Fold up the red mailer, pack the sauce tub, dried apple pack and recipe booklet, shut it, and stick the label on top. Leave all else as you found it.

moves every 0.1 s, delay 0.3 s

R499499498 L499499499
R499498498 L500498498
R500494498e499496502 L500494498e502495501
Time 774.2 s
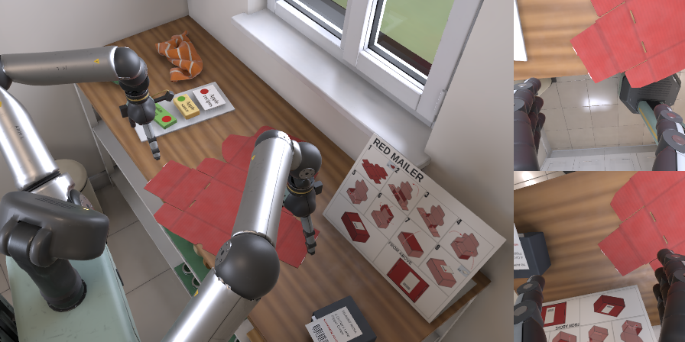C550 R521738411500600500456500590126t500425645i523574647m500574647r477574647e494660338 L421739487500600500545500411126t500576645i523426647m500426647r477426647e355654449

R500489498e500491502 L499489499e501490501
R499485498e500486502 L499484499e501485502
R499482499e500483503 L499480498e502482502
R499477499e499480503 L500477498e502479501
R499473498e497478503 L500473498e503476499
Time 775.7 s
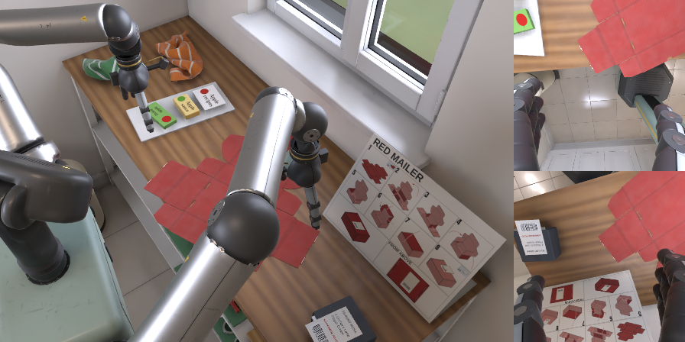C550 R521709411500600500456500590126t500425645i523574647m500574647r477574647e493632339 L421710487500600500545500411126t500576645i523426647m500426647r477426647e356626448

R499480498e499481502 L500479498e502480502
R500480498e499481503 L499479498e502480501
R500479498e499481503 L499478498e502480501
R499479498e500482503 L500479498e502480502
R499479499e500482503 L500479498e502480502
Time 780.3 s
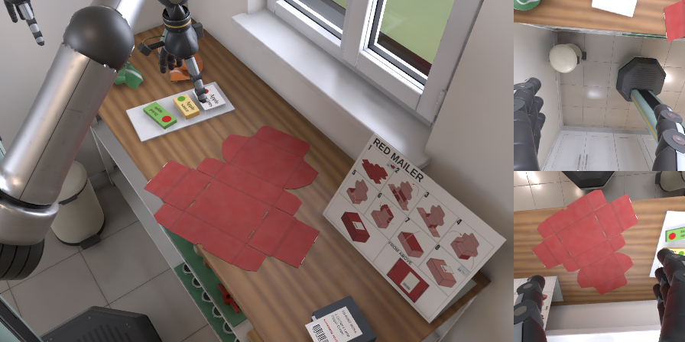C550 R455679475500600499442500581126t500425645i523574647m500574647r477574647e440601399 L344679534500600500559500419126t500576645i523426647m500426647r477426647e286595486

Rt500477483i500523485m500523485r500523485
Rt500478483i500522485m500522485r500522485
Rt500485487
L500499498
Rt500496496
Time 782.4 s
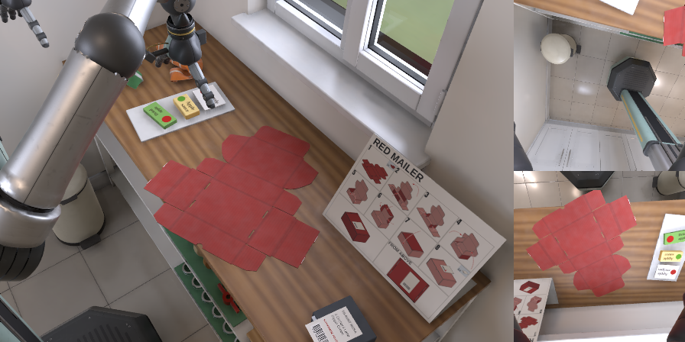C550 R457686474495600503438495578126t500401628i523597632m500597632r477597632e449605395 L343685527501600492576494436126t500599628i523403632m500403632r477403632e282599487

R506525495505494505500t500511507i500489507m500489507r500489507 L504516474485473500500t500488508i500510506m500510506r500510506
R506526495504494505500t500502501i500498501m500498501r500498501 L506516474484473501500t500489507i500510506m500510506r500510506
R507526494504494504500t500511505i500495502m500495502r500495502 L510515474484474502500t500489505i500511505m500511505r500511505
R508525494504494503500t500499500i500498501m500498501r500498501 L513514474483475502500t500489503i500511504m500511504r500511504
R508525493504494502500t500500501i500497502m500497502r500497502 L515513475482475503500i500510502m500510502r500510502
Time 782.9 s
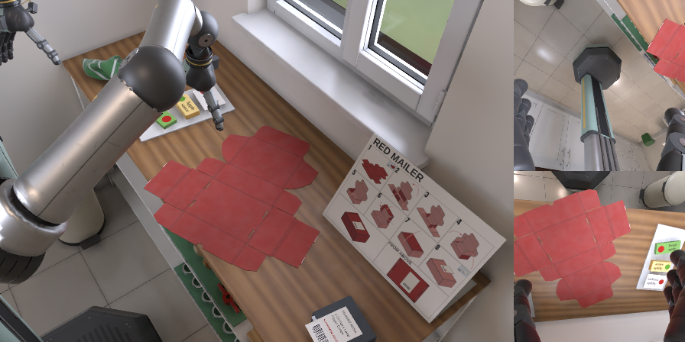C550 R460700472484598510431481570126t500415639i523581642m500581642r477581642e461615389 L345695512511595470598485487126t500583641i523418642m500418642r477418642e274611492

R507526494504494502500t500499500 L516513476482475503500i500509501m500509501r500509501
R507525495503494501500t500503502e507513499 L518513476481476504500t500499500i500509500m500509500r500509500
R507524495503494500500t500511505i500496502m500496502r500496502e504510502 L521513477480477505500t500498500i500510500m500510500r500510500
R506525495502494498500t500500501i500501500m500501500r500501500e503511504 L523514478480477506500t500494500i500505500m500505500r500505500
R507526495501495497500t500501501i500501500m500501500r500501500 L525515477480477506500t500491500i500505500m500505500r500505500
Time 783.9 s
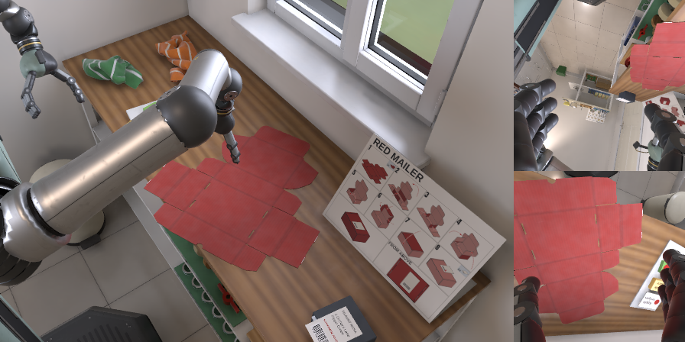C550 R468729468481597514417477551126t500420643i523579644m500579644r477579644e469629388 L368711486543563435567526569099t500561646i523444647m500444647r477444647e269637502

R506525495497499494500t500500499e498518512 L529526471481476510500t500496500i500502500m500502500r500502500
R506525495497500495500e499521511 L528528470482476510500t500484500i500508500m500508500r500508500
R506525495497500496500e499522510 L527530468482476509500t500499500i500499500m500499500r500499500
R506525495497500496500e499523509 L526533466483476509500t500503499
R507525495498500497500e499523508 L525535465483476509500
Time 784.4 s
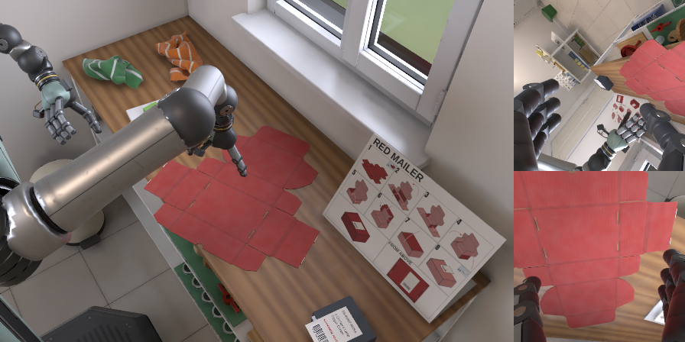C550 R472744466492599508414489549126t500421643i523579644m500579644r477579644e468637394 L385724472562548437527562574091t500556646i523447647m500447647r477447647e275648509

R506525495498501498500e499523507 L524537464483475509500
R506525495498501498500e499525506 L523540463484475509500
R506525495 L521543460484475509500
R507525495499500499500 L520544458483474509500
R507524495 L519546458484474508500
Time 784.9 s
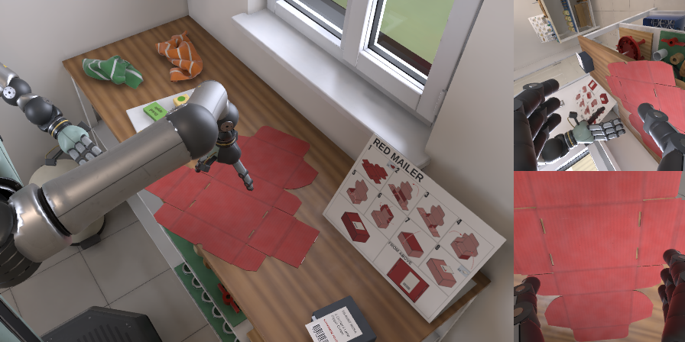C550 R476758464498600503414496550126t500420642i523579644m500579644r477579644e468649397 L399743454579541454485585551092t500556645i523446647m500446647r477446647e290674517

R506524494499501500500e497527503 L516545459485476507500
R504514496 L509527474491485505500
L503510489
hold
hold
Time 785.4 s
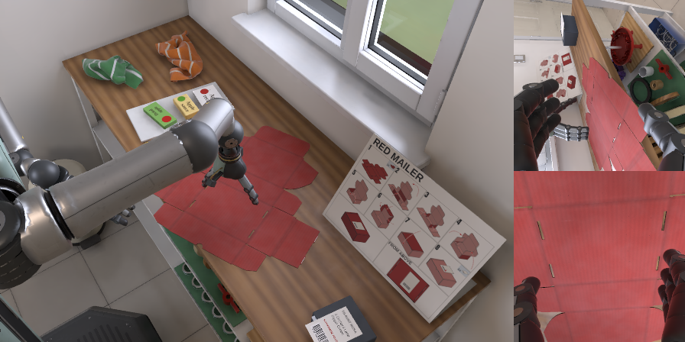C550 R480772462498600501414498551126t500420642i523579644m500579644r477579644e467660399 L410767433588543479458590510093t500556645i523445647m500445647r477445647e304712504

hold
hold
R499499497
R499498497 L500499498
hold
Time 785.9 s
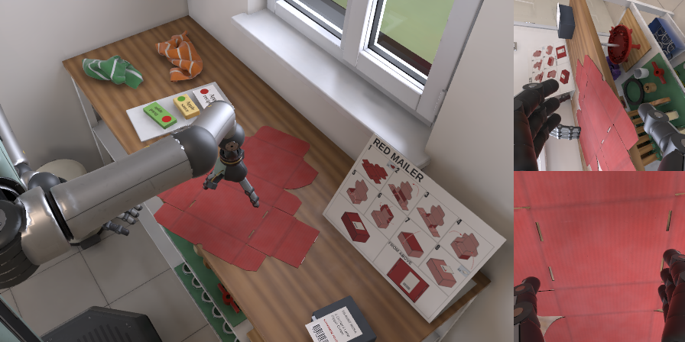C550 R480772463499600501414498551126t500420642i523579644m500579644r477579644e467660399 L410768432588544481457590509093t500556645i523445647m500445647r477445647e305712503

hold
hold
R502517503
R504534506e484536513
R502537505
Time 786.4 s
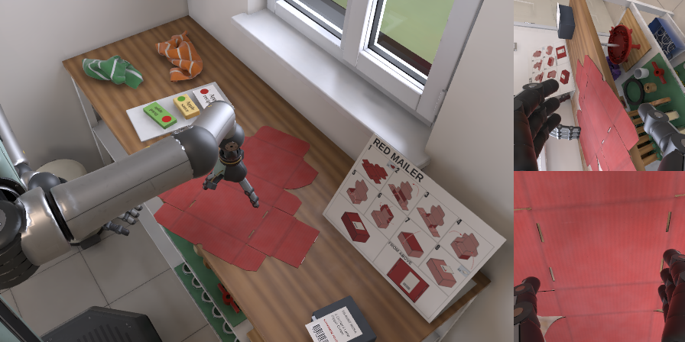C550 R480772462499600501414498551126t500420642i523579644m500579644r477579644e467660398 L410768432588544481457590509093t500556645i523445647m500445647r477445647e305713503

R501530503
R500523501
R500518499
R500509498e493513501
R500505497t500501501e497509499
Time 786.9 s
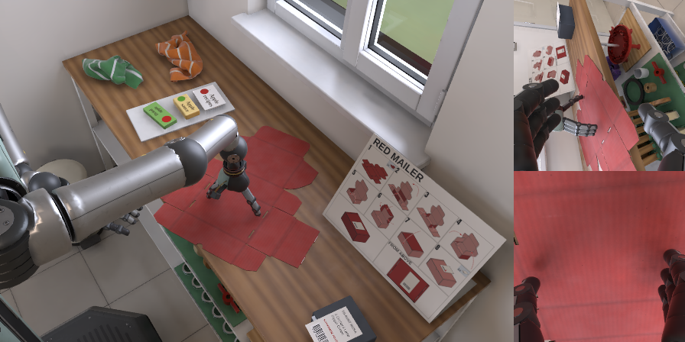C550 R481789465498600500414498551126t500420642i523579644m500579644r477579644e459676405 L410768432588544481457590509093t500556645i523445647m500445647r477445647e305713503

hold
R500505498i500499500m500499500r500499500
hold
Rt500502501
Ri500499501m500499501r500499501
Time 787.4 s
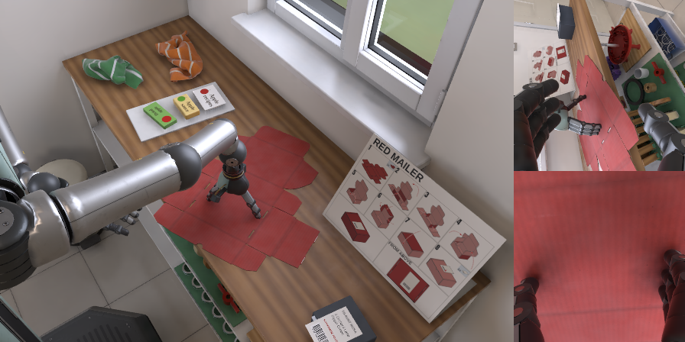C550 R481790465499600501414499552126t500419642i523579644m500579644r477579644e458678405 L410768432588544481457590509093t500556645i523445647m500445647r477445647e305713503

R500507497t500503502
R500508497t500507503i500497501m500497501r500497501
R500509498t500511505i500495502m500495502r500495502
R500509497t500509504
R498509496501501501500
R495509493501502501500t500510504
R489510488500505501500
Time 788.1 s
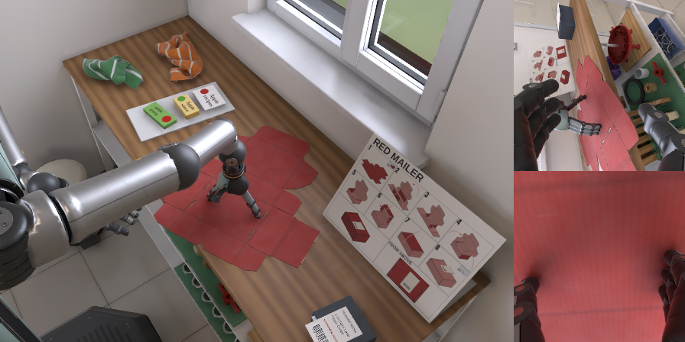C550 R481790465500600501414499552126t500420642i523579644m500579644r477579644e457679406 L410768432588544481457590509093t500556645i523445647m500445647r477445647e305713503

R482510482500509502500
R476510478500510502500
R476510478500510502500
R477510479500510502500t500508504
R477510479499510502500i500498501m500498501r500498501
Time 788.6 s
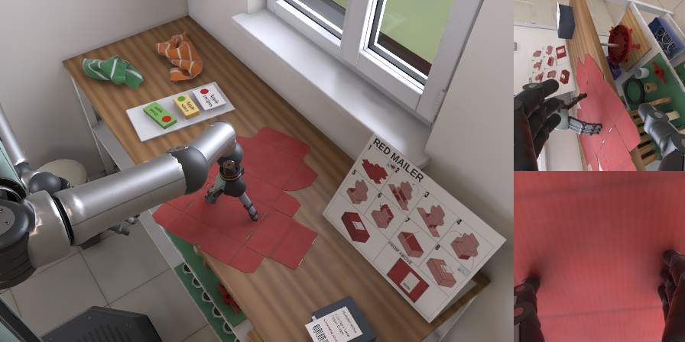C550 R477790462500600502419499559126t500420642i523578644m500578644r477578644e465677398 L410768432588544481457590509093t500556645i523445647m500445647r477445647e305713503

R477511478499510502500t500507504
R478511479500510501500t500506503
R477510478500510501500t500505502i500499501m500499501r500499501
R477510478500510502500t500504502
R477511478500510502500t500503501m500499500r500499500
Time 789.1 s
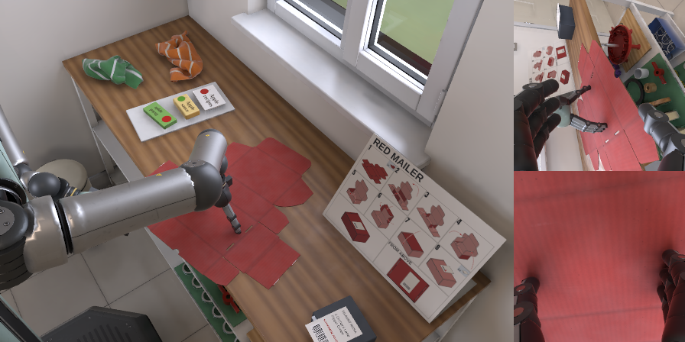C550 R467790454500600502430499572126t500419642i523577644m500578644r477578644e471678389 L410768432588544481457590509093t500556645i523445647m500445647r477445647e305713503

R479511480500509502500i500499500r500499500
R485510485500506502500t500503501
Rt500504502
R495510493t500507504i500498501m500498501r500498501
Rt500511505i500496502m500496502r500496502
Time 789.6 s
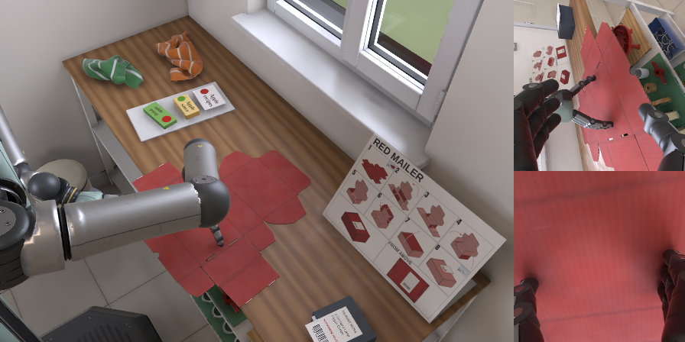C550 R458790446500600502443498582126t500418641i523578644m500578644r477578644e473680383 L410768432588544481457590509093t500556645i523445647m500445647r477445647e305713503

R496508493t500513505i500495502m500495502r500495502 L500502498
R496500493500501501500t500509504i500498501m500498501r500498501 L502512495500499500500
R495490494t500502501i500502499m500502499r500502499 L504522493500498500500
R498481497t500495497i500505497m500505497r500505497 L504527492
R503475498502501501500t500498500i500501500m500501500r500500501 L503528492501498500500e511514488
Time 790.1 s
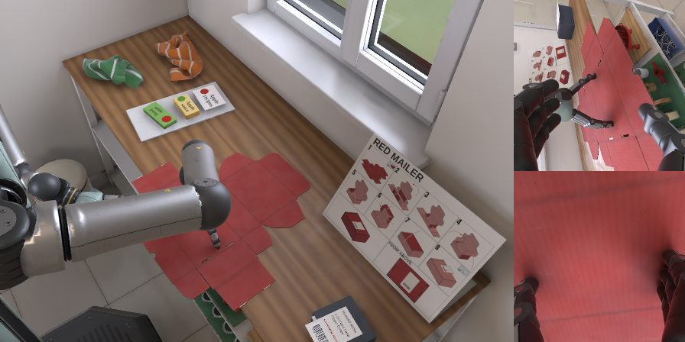C550 R457790445500600501444499583126t500421643i523577644m500577644r477577645e474680383 L410770431588544481457590509093t500556645i523445647m500445647r477445647e305714502

R518474491508502505500t500504502i500496503m500496503r500494503 L504528493
R535476484516504509500t500509503i500491504m500491504r500490503 L506526494500498500500
R548478479521506512500t500511502i500489502m500489502r500488501e520492419 L512517495
R553480476523507513500t500508501i500489501m500489501r500489500e511495419 L518507498
R554481477524507514500t500503500i500490500m500490500r500490500 L520501501
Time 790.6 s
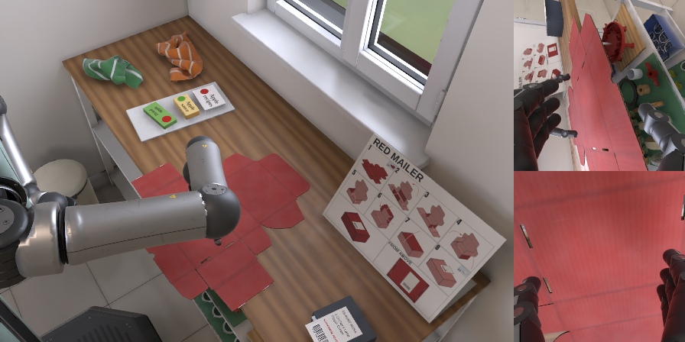C550 R464778442493599514448485584126t500424644i523575646m500575646r477574646e481674366 L413785429589543484457590508093t500556645i523445647m500445647r477445647e310722495

R554482478524506514500t500502500i500491500m500490500r500490500 L519499504
R553482479524506513500t500505500i500490500m500490500r500490500 L518498503
R550485479523507512500t500508500i500490500m500490500r500489500 L517496503
R533497485518505509500t500511500i500489500m500489500r500489500 L510485502
R515511492512502505500t500510500i500490500m500490500r500494500 L503473501
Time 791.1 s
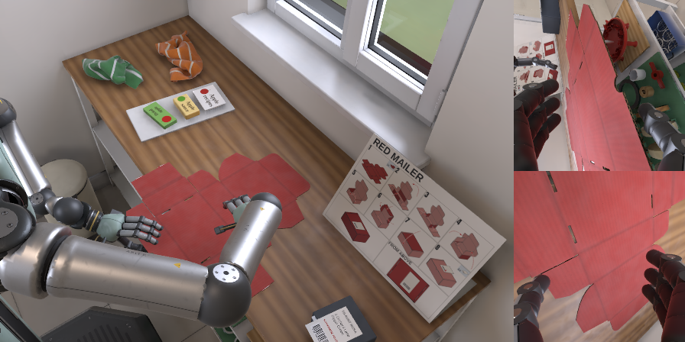C550 R494767431474579556468438572108t500432645i523558647m500558647r477556646e482674329 L424787429589544485457590507093t500556645i523445647m500445647r477445647e316725494

R504518497509501503500t500510500i500495500m500495500r500495500 L499468500e499492510
R503519498509501503500t500509499i500496500m500497500 L498468501e500492509
R504519497509501503500t500510499m500498500 L498469500e499493508
R505519496508502503500t500505500i500495500m500495500r500495500 L498469500e499493507
R505518496508502503500t500499500i500499500m500499500r500499500 L499468500t500501500
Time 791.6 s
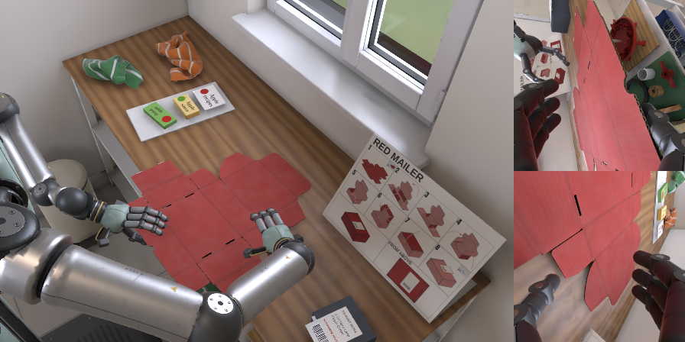C550 R504772426469559574479420555083t500446645i523547647m500546647r477546646e479683326 L427774429589544485457590508093t500556645i523445647m500445647r477445647e317722498

R504517498508501503500t500501500r500501500 L499471500
R495511507505501502500t500503500i500499500m500499500r500500501 L498482500
R487504517t500502500i500501500m500501500r500501500
R483501523 L499499500
R484500522 L499502500
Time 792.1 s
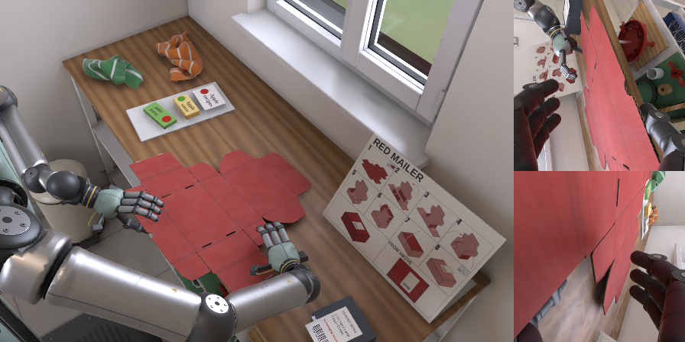C550 R506780426468547583485412544072t500454645i523544647m500544647r477544647e475694331 L426759429588544485457590508094t500557645i523445647m500445647r477445647e316719501

R489500514t500497500 L499516499t500499500
R495500504 L498531499
Rt500496500 L498536499
L497537499e504507493
R498500500t500495500 L495535498e505507493
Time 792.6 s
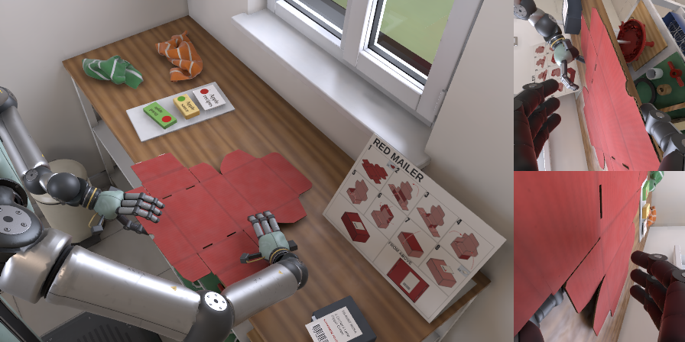C550 R501781434468547583485412544071t500456645i523545647m500545647r477545646e475696333 L426766429589544485457590507094t500557645i523445647m500445647r477445647e316721499

L492529498t500501500i500498500m500498500r500498500
L481509494t500505500i500494500m500494500r500494500
Rt500494500 L473485490t500508500i500491500m500491500r500491500
L481465492501500502500t500511500i500489500m500489500r500489500
L497456498503502504500t500509501i500489500m500489500r500489500
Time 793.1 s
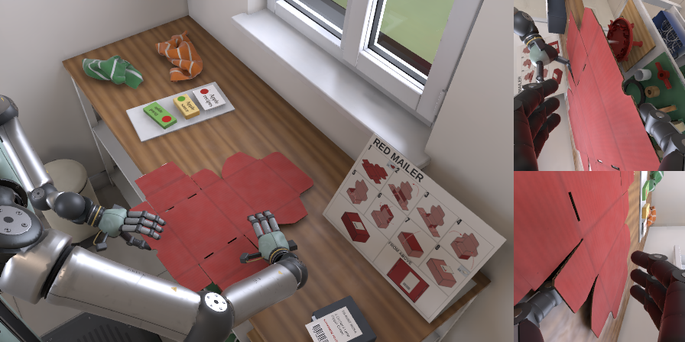C550 R501781434468547583485412544071t500456645i523545647m500545647r477545646e475696333 L422781428589543485457590507097t500558645i523443647m500443647r477443647e315724495

Rt500494500 L512463504505506509500t500511500i500489499m500489499r500489499e516484523
L520477508507510513500t500512498i500490498m500490498r500490498
L521491510508511514500i500493497m500493497r500493497
L519500511509510514500t500506497i500496498m500496498r500496498e544472529
Rt500493501 L518504511508510513500e553468527
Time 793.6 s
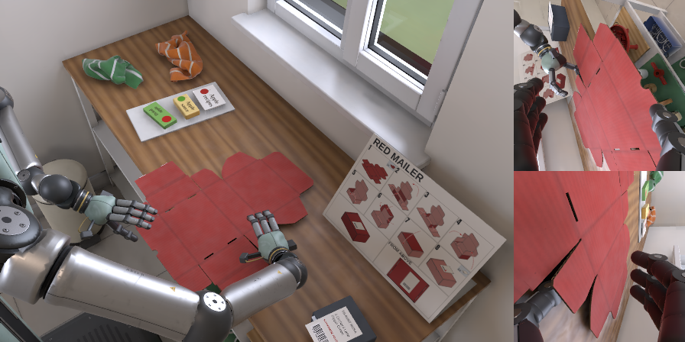C550 R500780434468546583485411544072t500455645i523545647m500545647r477545646e475696333 L422764427581556481447583518126t500574645i523426646m500426646r477426646e318717503

L517506511508509513500t500502499e559467521
L517507512508509515500e563468513
L518508512509510516500e565470503
Rt500492500 L521509514510512518500e567472494
L524509515511512519500e567475485
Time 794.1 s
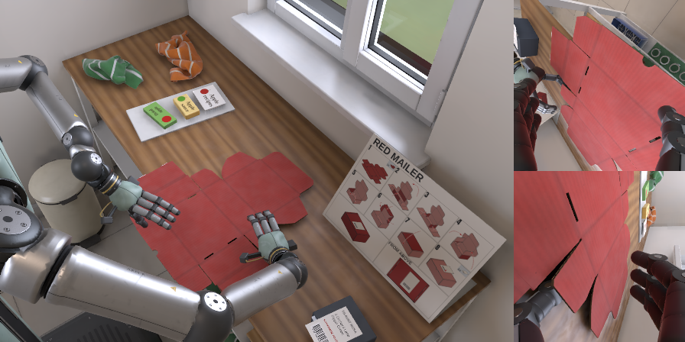C550 R500780434468547583485412544072t500455645i523545647m500545647r477545646e475695333 L432766433561576479434564540126t500580642i523422644m500422644r477422644e345701515

Rt500492499 L527510516512512520500
L527513516512513521500e563476471
L527519516512513521500e561477463
Rt500491499 L525526515511512519500
L521532514509510515500
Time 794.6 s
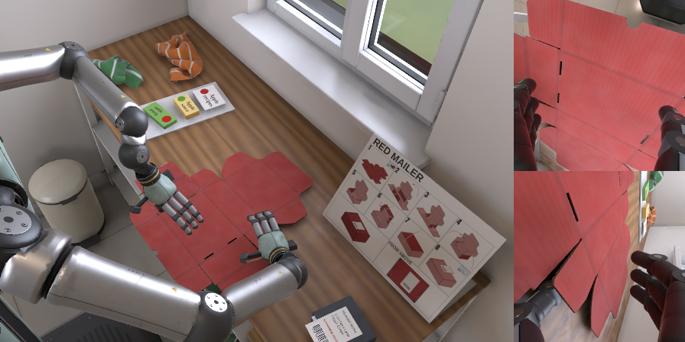C550 R500780434468547583485412544072t500455645i523545647m500545647r477545646e475695332 L445772442527595487430529566126t500580642i523422644m500422644r477422644e380688506

L515534512506507510500
L507530507503503505500
L501522502501501501500
Rt500490500 L498511501
L498504501
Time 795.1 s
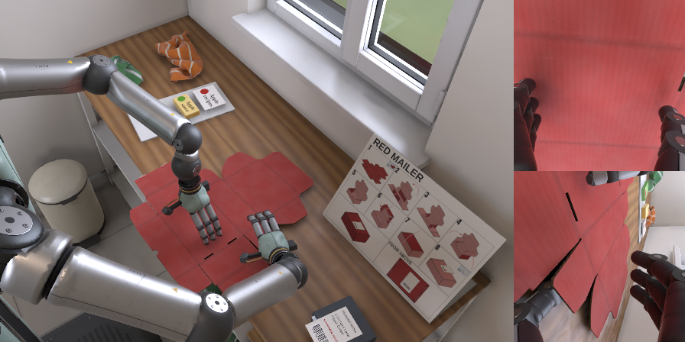C550 R500780434468546583485411544073t500454645i523545647m500545647r477545646e475695332 L455788449501600498438502578126t500580642i523422644m500422644r477422644e398687487

hold
Lt500498501
L498504502
L498506501t500497501
L498508501
L498508501t500497502
R499502499 L498509502
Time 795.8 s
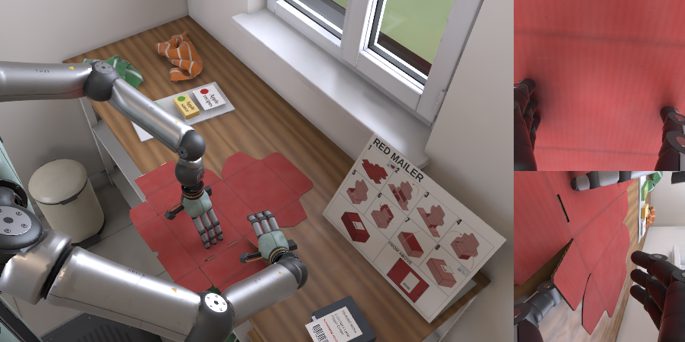C550 R500780434468546583485411544074t500453645i523545647m500545647r477545646e475696333 L455790448501600500438501579126t500582641i523421644m500421644r477421644e399688485

Rt500492500 Lt500493503i500503501m500503501r500503501
Lt500488505i500506502m500506502r500506502
Lt500489505i500505502m500505502r500505502
Rt500493500 Lt500486506i500506503m500506503r500506503
R500497504499499500500 Lt500482507i500508503m500508503r500508503
R501486514499498499500 Lt500483507
R498477525499498499500 L498510502t500485507i500506503m500506503r500506503
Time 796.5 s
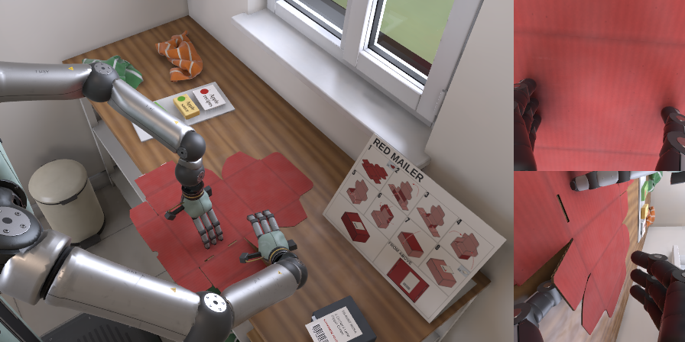C550 R500780434468546583485411543074t500453645i523545647m500545647r477545646e475696333 L455790448501600500438501579126t500582641i523422644m500422644r477422644e399688485

R488476530t500499500e507488508 Lt500487505i500505502m500505502r500505502
R479483531t500502500 L497509502t500488505i500504502
R475497532t500505500 Lt500490504i500503501m500503501r500503501
R476510530t500506500 Lt500492504i500502501m500502501r500502501
R481517523t500507500 Lt500493504
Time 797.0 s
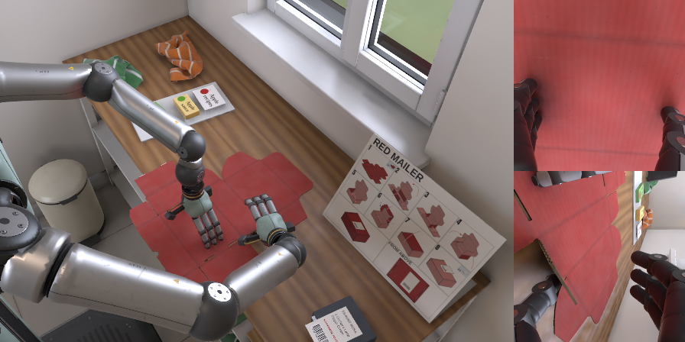C550 R496771446467548581483412544082t500446645i523545647m500545647r477545646e477691336 L455790448501600499438501579126t500582641i523423645m500423644r477423644e399688485

R488518515t500506500
R493513508t500505500 Lt500493503i500502501m500502501r500502501
R498501502 Lt500495503i500501501m500501501
R501483497 Lr500501501
R504465489t500497500i500501500m500501500r500502500
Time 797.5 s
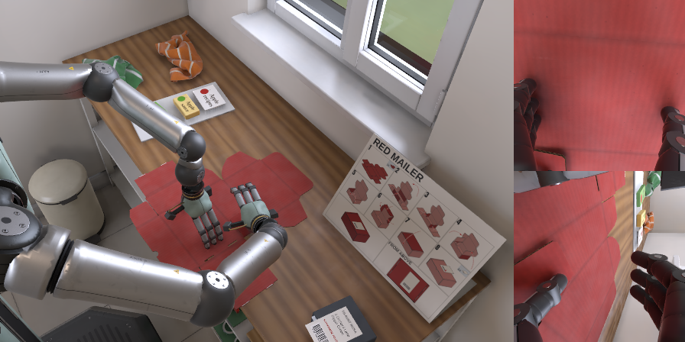C550 R488778457467547582483412544071t500456644i523545647m500545647r477545646e475697344 L455790448501600500438501579126t500582641i523422644m500422644r477422644e399688485

R503457476t500493500i500505500m500505500r500505500 Lt500495502i500501500
R499459462500500500500t500490500i500508500m500508500r500508500 Lt500496502m500501500r500501500
R494467449500503500500t500488500i500511500m500511500r500510500e496474442
R488481441500507500500t500490500i500509500m500509500r500509500
R484499438500511500500
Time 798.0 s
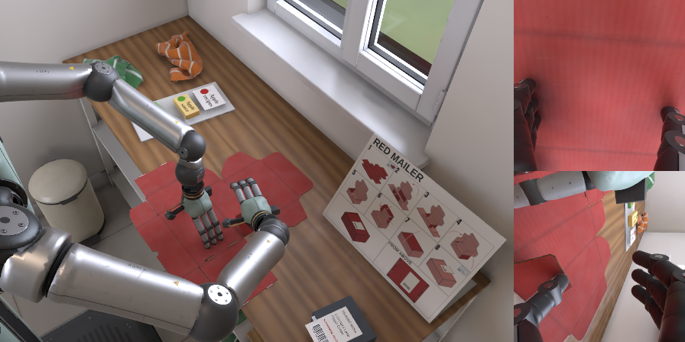C550 R489762447468548582483412544080t500451645i523549647m500549647r477549647e477688328 L455790448501600499438501579126t500582641i523422644m500422644r477422644e399688485

R480513439501514500500 Lt500493503m500502501r500502501
R479517439501516500500 Li500502501
R479518439500516500500 L497510502t500492504
R479519438500517500500 Lt500490505i500503502m500504502r500504502
R482523445500516500500 Lt500489505i500504502
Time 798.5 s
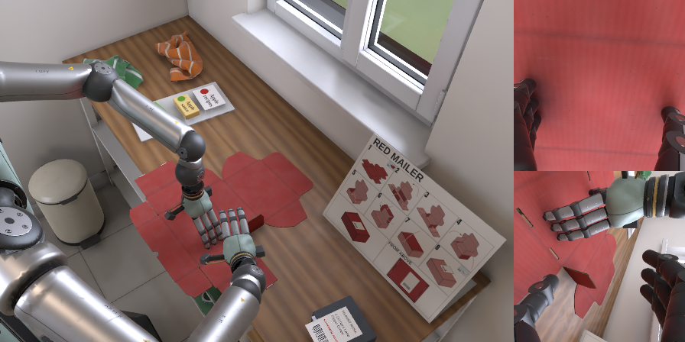C550 R480761413487548587493412547098t500442645i523557647m500557647r477558647e465679294 L455790448501600499438501579126t500582641i523422644m500422644r477422644e399688485

R487534460501513500500 Lt500490505
R492543478501509500500 Lt500492504i500503501m500503501r500503501
R499541499500505500500e505530516 Lt500493503i500502501m500502501r500502501
R504531514 Lt500494503i500501501m500501501r500501501
R508514525500501500500
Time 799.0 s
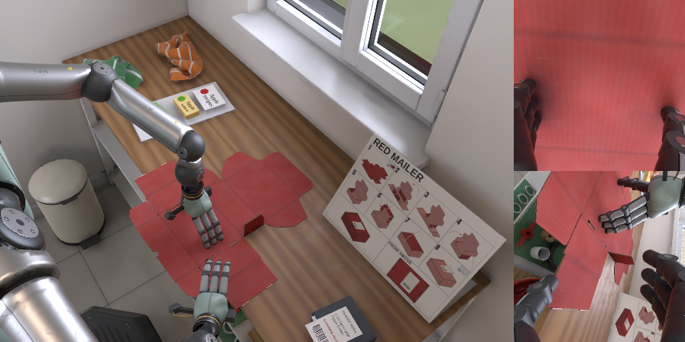C550 R473778387510547588505412547099t500441645i523557647m500557647r477558647e456679284 L455790448501600500438501579126t500582641i523422645m500422644r477422644e399688485

R509498527 Lt500495503
R507485522499499500500 Li500501500m500501500r500501500
R505477515499496500500 L498509502t500496502
R505472513501493500500
R503470515503490500500
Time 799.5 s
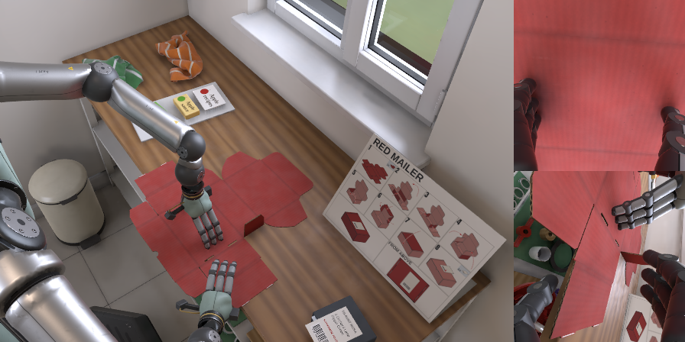C550 R477783398511547587506412547099t500441645i523557647m500557647r477558647e459686291 L455790448501600499438501579126t500582641i523422645m500422645r477422644e399688485

R499470519504486500500 Lt500495503
R494474521507484500500 L497509501t500491504i500503501m500503501r500503501
R489479522510483501500
R485483524512483502500t500502501
R483489524515484503500 Lt500489505i500504502m500504502r500504502
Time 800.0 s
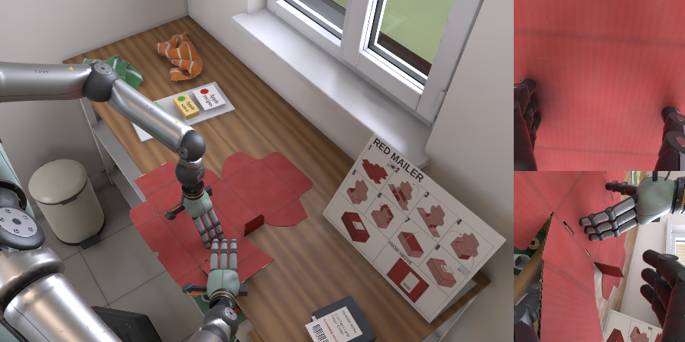C550 R477769406492542591497409542101t500439644i523557647m500557647r477558647e462681292 L456790448501600499438501578126t500583641i523422644m500422644r477422644e399688485

R484493521514487504500t500503501 Lt500486507i500506503m500506503r500506503
R490497511508493503500e505511515 Lt500485507
L497510502t500487506i500505502m500505502r500505502
Lt500490504i500503501m500503501r500503501
Lt500492504i500502501m500502501r500502501
